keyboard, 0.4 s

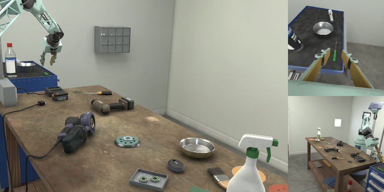R -716 416 2203, -38 73 57, 83 -1 56, 54. Base. Camera 579, 1 28 96, 100 -5 0

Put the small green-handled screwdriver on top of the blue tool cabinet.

> d14 r37 s21 z6
